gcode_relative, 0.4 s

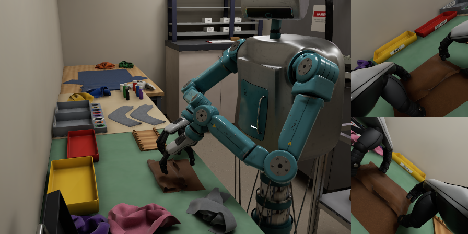R 416 -96 49, 16 11 -98, 99 5 16, 48, tips 15 15 124, 21 79 125, 4 79 125. L 429 45 54, -15 -23 -96, -99 5 15, 83, tips 15 2 124, 22 -96 126, 4 -96 125. Base. Camera 749 1102 589, -27 -91 -31, -96 28 0

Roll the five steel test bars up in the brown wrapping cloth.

T1 G91 G1 X13.9 Y11.1 Z-1.5 A-1.7 B2.3 C3.2 S58.9
T1 M100 (thumb) -0.2 -5.3 0.1
T1 M100 (index) 0.1 4.4 0.0
T1 M100 (middle) 0.0 5.5 0.0
T2 G91 G1 X10.3 Y3.9 Z-3.9 A3.5 B-2.3 C-4.0 S89.7
T2 M100 (thumb) -0.1 4.2 -0.1
T2 M100 (index) 0.1 -2.0 0.0
T2 M100 (middle) -0.2 -3.1 0.0
